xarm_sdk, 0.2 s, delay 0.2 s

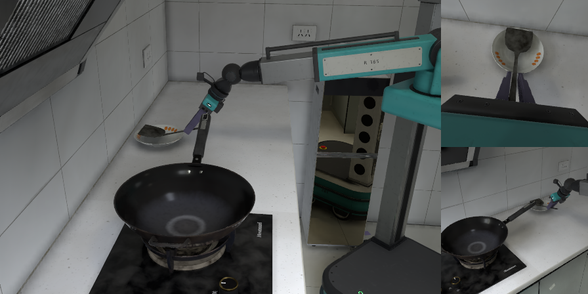R 589 -621 62, 39 -44 -81, -75 -66 0, 19. Camera 1480 657 719, -57 -70 -43, -78 63 1
arm.set_servo_cartesian([589.4, -621.5, 61.9, 179.9, -36.3, -48.3])
arm.set_gripper_position(125)

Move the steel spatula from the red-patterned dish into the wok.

arm.set_servo_cartesian([580.0, -611.4, 133.8, 179.9, -36.7, -48.3])
arm.set_gripper_position(0)
